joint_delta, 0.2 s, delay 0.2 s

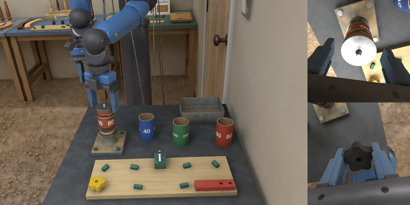R joints -15 -1 112 0 -97 -158, 460 -115 195, 24 6 -97, -12 -99 -9, 44. L joints -25 44 41 0 -84 0, 614 -30 165, 0 0 -100, 42 91 0, 80. Torso joints 832. Base. Camera 1460 193 640, -87 -6 -48, -4 100 -4

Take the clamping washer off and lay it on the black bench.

R500500500500500500488 L500503492500506500466 B500500500
